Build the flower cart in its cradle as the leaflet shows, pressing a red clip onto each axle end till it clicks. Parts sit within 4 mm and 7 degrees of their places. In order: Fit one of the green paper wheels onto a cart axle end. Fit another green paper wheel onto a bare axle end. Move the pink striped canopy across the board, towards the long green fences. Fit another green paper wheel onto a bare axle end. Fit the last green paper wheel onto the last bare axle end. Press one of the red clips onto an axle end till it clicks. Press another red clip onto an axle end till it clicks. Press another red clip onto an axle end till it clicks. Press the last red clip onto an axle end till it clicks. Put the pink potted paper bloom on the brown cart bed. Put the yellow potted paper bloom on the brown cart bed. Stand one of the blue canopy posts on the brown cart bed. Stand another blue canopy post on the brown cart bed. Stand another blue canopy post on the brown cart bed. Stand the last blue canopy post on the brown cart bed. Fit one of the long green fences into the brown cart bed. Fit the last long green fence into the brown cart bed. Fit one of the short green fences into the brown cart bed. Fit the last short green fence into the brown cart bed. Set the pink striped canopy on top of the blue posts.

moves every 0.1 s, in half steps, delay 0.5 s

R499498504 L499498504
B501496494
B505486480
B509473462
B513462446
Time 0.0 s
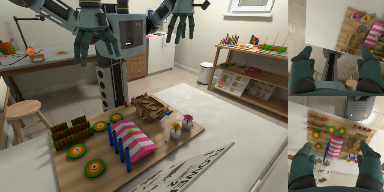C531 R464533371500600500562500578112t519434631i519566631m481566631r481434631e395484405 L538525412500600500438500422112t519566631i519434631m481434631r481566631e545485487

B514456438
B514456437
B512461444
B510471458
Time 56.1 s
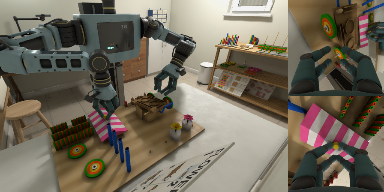C531 R462593374500600500409500541009t518487631i519512631m481506630r481495630e388530360 L521585409452580464421442479024t519520631i519480631m481480631r481519631e570551502

R499494502t500496500i500504500m500504500r500496500
R499486502t500489500i500509500m500514500r500486500
R497478498502498501500t500477500i500522500m500526501r500474501
R488464481510484506500t500473500i500527500m500532501r500468501
R476456461523466513500t500482500i500521500r500475500
R462456437537446519500m500515499
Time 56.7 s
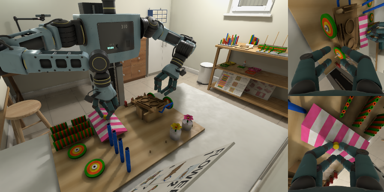C531 R462593374500600500409500541013t518485631i519515631m481508631r481493631e388530361 L521585409452580464421442479024t519520631i519480631m481480631r481519631e570551502

R453464420550432522500t500498500r500493499
R449474408558424519500
R445482402565422514500
R445492399570422510500
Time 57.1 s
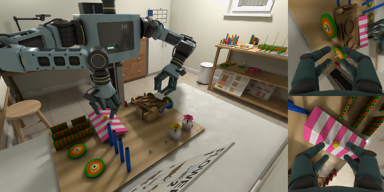C531 R462590374499600501408499539050t518466631i519531632m481528632r481472632e387530361 L521585409452580464421442479024t519520631i519480631m481480631r481519631e570551502

R445502399575424506500e574500480
R446520400576430500500e599496476
R451536405574438496500e621484477
R463546428553454496500e607488485
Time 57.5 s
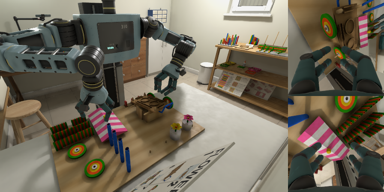C531 R456585363485597521402484507069t518457631i519543631m481543631r481458631e388528360 L521585409452580464421442479024t519520631i519480631m481480631r481519631e570551502

R476548454530472496500e583492492
R488536477510486499500e549496498
R493524492e528496500
Re516496500
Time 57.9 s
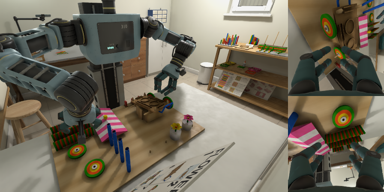C531 R446585346466579550411489457070t518457631i519543631m481543631r481457631e397529357 L521585409452580464421443479024t519520631i519480631m481480631r481519631e570550502

R498504499
hold
hold
R499500502
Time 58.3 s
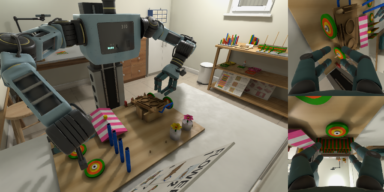C531 R442591339459569559418501442070t518457631i519543631m481543631r481457631e411527356 L521585409452580464421442479024t519520631i519480631m481480631r481519631e570550502

hold
R499502502
R499518502
R498536499
R497542501
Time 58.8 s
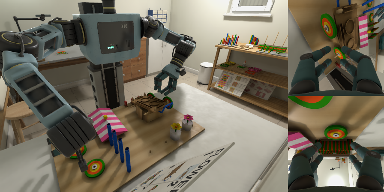C531 R442593338458570558419500442070t518457631i519543631m481543631r481457631e413527356 L521585409452580464421442479024t519520631i519480631m481480631r481519631e570550502

R497538501
R499524502500500500500
hold
hold
hold
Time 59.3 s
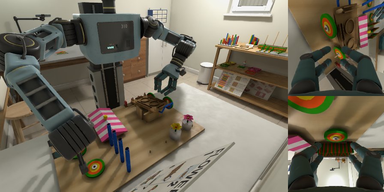C531 R442596338458570558419500442070t518457631i519543631m481543631r481457631e413528356 L521585409452580464421442479024t519520631i519480631m481480631r481519631e570550502

hold
Rt500512500i500489500m500488500r500512500
hold
Ri500489500
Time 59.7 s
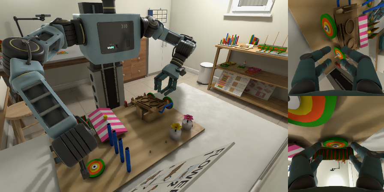C531 R442600338458569558419500442070t518457631i519543631m481543631r481457631e415530356 L521585409452580464421442479024t519520631i519480631m481480631r481519631e570550502

Ri500496500
Rt500503499i500496499
Ri500495499m500498499r500502499
Rt500504499i500493499m500496499r500504499
hold
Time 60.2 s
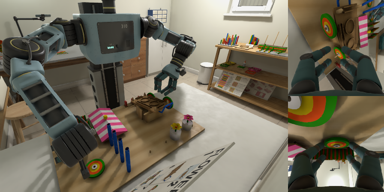C531 R442600338458570558419500442057t518465631i519539632m481534631r481466631e415530356 L521585409452580464421442479024t519520631i519480631m481480631r481519631e570550502

hold
hold
hold
hold
R499490502
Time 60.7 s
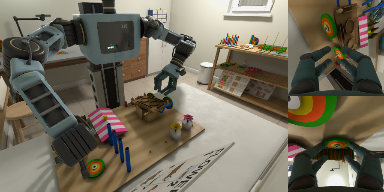C531 R442600338458570558419500442056t518466631i519539631m481530630r481471630e415531356 L521585409452580464421442479024t519520631i519480631m481480631r481519631e570550502

R499476502
R502452508502496492500
R508430518505492480500
R517418535509484459500
R526418552514474439500
R534430565517466422500
R539446573516460412500
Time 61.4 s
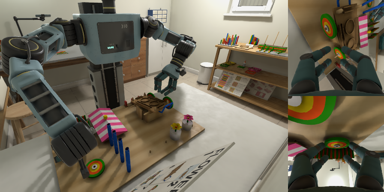C531 R442598338458570558419500442056t518466631i519538631m481528630r481472630e415530356 L521585409452580464421442479024t519520631i519480631m481480631r481519631e570550502

R544464576511458407500
R548480578506456404500e415502523
R550492577499454405500e423504525
R552502578493454406500
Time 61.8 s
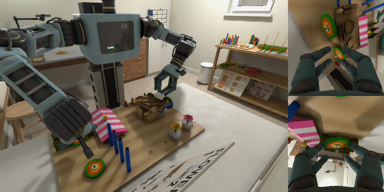C531 R445587343468575558427519435056t518466631i519538631m481528630r481472630e406524356 L521585409452580464421442479024t519520631i519480631m481480631r481519631e570550502

R553508576486454407500
R555514577482454407500
R558518577476452408500
R559520578468454410500
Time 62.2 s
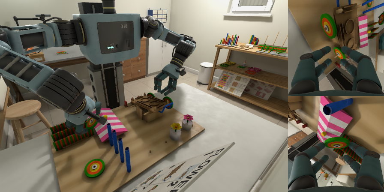C531 R452582354492581557461551423056t518466631i519538631m481528630r481472630e392523359 L521585409452580464421442479024t519520631i519480631m481480631r481519631e570550502

R562520577463454412500
R565518576457456413500
R559526570457460422500
R550540558461468436500
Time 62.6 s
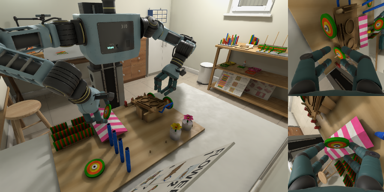C531 R460583364515583554502554416056t518466631i519538631m481528630r481472630e381524363 L521585409452580464421442479024t519520631i519480631m481480631r481519631e570550502

R535552543471478454500
R520556525
R508548514
R501534505
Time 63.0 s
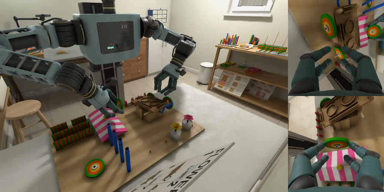C531 R471587377543578545547523415056t518466631i519538631m481528630r481472630e375527367 L521585409452580464421442479024t519520631i519480631m481480631r481519631e570550502

R500520504
R499510502
R499506502
hold
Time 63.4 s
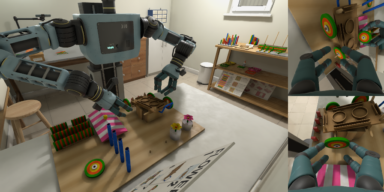C531 R477594383556572540560498420056t518466631i519538631m481528630r481472630e374530368 L521585409452580464421442479024t519520631i519480631m481480631r481519631e570550502

hold
hold
hold
L499484490496512486500
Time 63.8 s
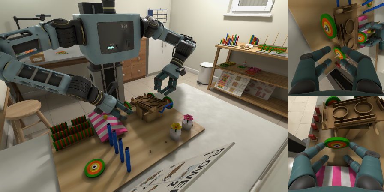C531 R477597383557572540560497420056t518466631i519538631m481528630r481472630e374531368 L521585409452580464421442479024t519520631i519480631m481480631r481519631e570550502

L499470477493524473500
L500456463489538459500
L501452454490544453500
L502450448489548450500
L502452444492548449500
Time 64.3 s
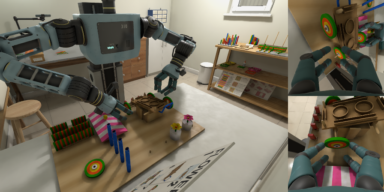C531 R477598383557572540560497420056t518466631i519538631m481528630r481472630e374531368 L521585409452580464421443479024t519520631i519480631m481480631r481519631e570550502

L501454441494550450500
L502458436496550451500
L502460432499552453500
L502464428501552454500
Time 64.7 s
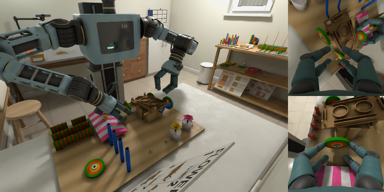C531 R477598383557572540560497420056t518466631i519538631m481528630r481472630e374531368 L522579404462587468409459498024t519520631i519480631m481480631r481520631e570550492

L502470423503552454500
L503476421505554455500
L503484419509554457500
L503492421509554459500
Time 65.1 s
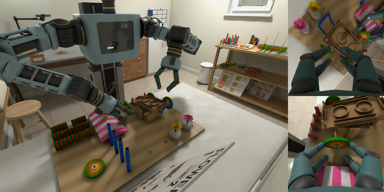C531 R477598383557572540560497420056t518466631i519538631m481528630r481472630e374531368 L522573394477594473404484524024t519520631i519480631m481480631r481520631e569546475

R501498503 L505502431510550462500
L503510446509542468500
L503512467506530478500
L501508482503518486500
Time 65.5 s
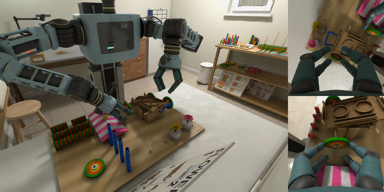C531 R477598383557572540560497420056t518466631i519538631m481528630r481472630e374531368 L523569384492597479412503547024t519520631i519480631m481480631r481520631e564538459

L501506494
hold
hold
hold
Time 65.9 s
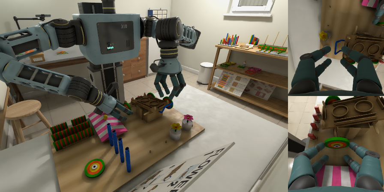C531 R477598383557572540560497420056t518466631i519538631m481528630r481472630e374531368 L524569372507599486430515569024t519520631i519480631m481480631r481520631e556531446

hold
L500514504499500502500
L499530506
L500538504
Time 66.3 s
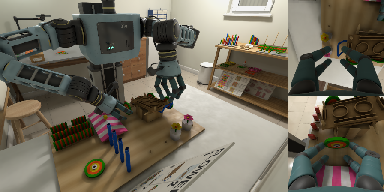C531 R477598383557572540560497420056t518466631i519538631m481528630r481472630e374531368 L524570370512598487436518575024t519520631i519480631m481480631r481520631e553530444

L500538504
L502532501
L502526501
L502518501500502500500
hold
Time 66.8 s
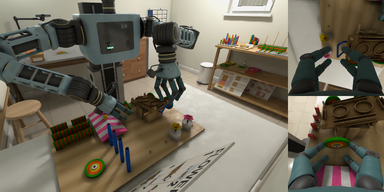C531 R477598383557572540560497420056t518466631i519538631m481528630r481472630e374531368 L524573370512598486436518575024t519520631i519480631m481480631r481520631e553531444

hold
hold
hold
Lt500496500i500504500m500504500r500496500
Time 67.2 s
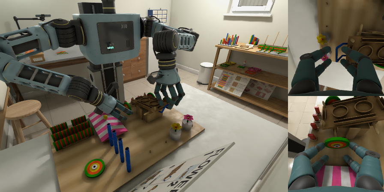C531 R477598383557572540560497420056t518466631i519538631m481528630r481472630e374531368 L524578370511598486436518575024t519520631i519480631m481480631r481520631e554533445

hold
Lt500496500m500504500r500496500
Lt500496500i500504500m500504500r500496500
Lt500496500i500504500m500504500r500496500
Lt500496500i500504500m500504500r500496500
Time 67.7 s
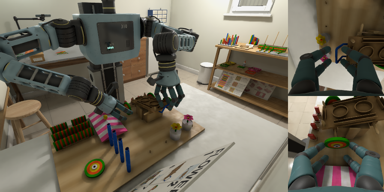C531 R477598383557572540560497420056t518466631i519538631m481528630r481472630e374531368 L524579370511598486437518576024t519520631i519480631m481480631r481520631e553534445

Lt500496500i500504500m500504500r500496500
Lt500495500i500504500m500504500r500496500
Lt500495500i500504500m500504500r500496500
Lt500497500i500504500m500504500r500495500
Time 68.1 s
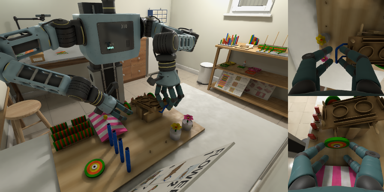C531 R477598383557572540560497420056t518466631i519538631m481528630r481472630e374531368 L524579370511598486437518576016t519516631i519484631m481485631r481515631e553534445

Lt500501500i500504500m500499500r500495500
Lt500496498i500504498m500505498r500496498
Lt500491496i500512494m500513494r500488494
Lt500485493i500519489m500522489r500481489
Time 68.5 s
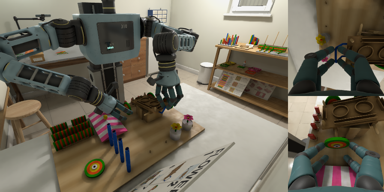C531 R477598383557572540560497420056t518466631i519538631m481528630r481472630e374531368 L524579370511598486437518576007t519511631i519489631m481489631r481511631e553534445

Lt500486493i500521489m500523488r500480489
Li500520489m500521488
L499500502t500490495i500515492m500517491r500485492
Lt500495498i500508496m500510495r500491496
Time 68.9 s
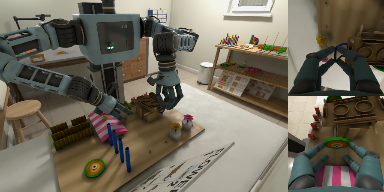C531 R477598383557572540560497420056t518466631i519538631m481528630r481472630e374531368 L524579370511598486437518576003t519510631i519491631m481490631r481508631e553534445

Lt500497499i500505498m500506497r500495497
hold
hold
L498500499
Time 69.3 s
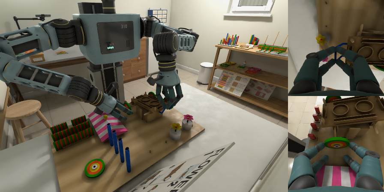C531 R477598383557572540560497420056t518466631i519538631m481528630r481472630e374531368 L524579370511598486437518576000t519507630i519493630m481492630r481506630e553534445

L495498497500502500500
L491498492500504500500
L489498491498506499500
L489498491498508499500
L491498492
Lm500508497r500495499
L497500498
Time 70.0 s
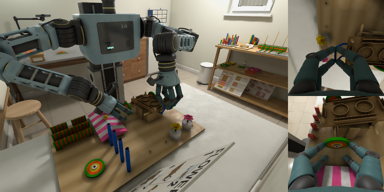C531 R477598383557572540560497420056t518466631i519538631m481528630r481472630e374531368 L524579369511598486437518576000t519508630i519492630m481491631r481507630e553534444

Lt500497499i500505498r500495499
Lt500496498i500507497m500508497r500493497
Lt500498501i500502501m500502501r500498501
hold
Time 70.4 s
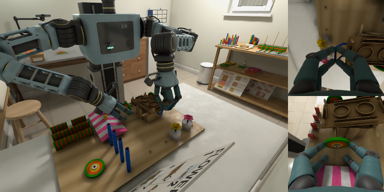C531 R477598383557572540560497420056t518466631i519538631m481528630r481472630e374531368 L522578368511598486440518578000t519508630i519492630m481491631r481507630e552533443

Li500502501m500503501
L504494509498500503500t499500500i500501500m500501500r500500499
L512478523493502517500t500506500i500495500m500495500r500506500
L526470547488504533500t500516500i500486500m500485499r500515500
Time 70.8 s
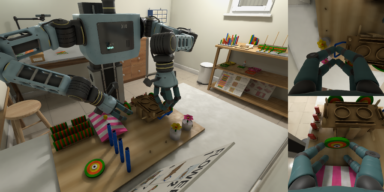C531 R477598383557572540560497420056t518466631i519538631m481528630r481472630e374531368 L522579367511598486440518578000t519506630i519494630m481493630r481506630e551533443

L545480579482506552500t500519500i500481500m500481499r500519500
L560504605476508567500t500515500r500516500
L569538622474508575500
L568566624473508576500
L557596606477508568500
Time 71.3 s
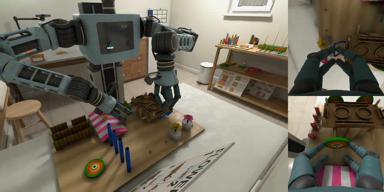C531 R477598383557572540560497420056t518466631i519538631m481528630r481472630e374531368 L522577368507598484440517578002t518509631i519491631m481491632r481509631e553534444

L539610580481506554500
L516602544488504537500
L496578516493502521500
L481546496
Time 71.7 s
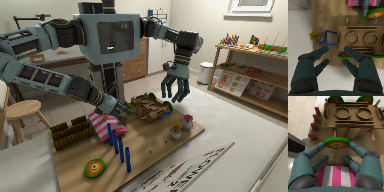C531 R478598383557572540560497420056t518466631i519538631m481528630r481472630e374531368 L529577380479594474439508579035t519526631i519475632m481475631r481525632e567541465

L476522489
L477508487
L479502488
L481500489
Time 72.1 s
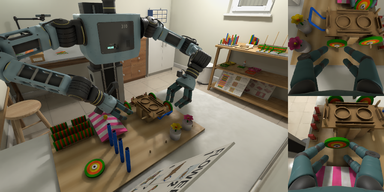C531 R478598383557572540560497420056t518466631i519538631m481528630r481472630e374531368 L535592394450579465441498581037t519527631i519473632m481473631r481527631e570551489

L483500490
hold
hold
L494498499
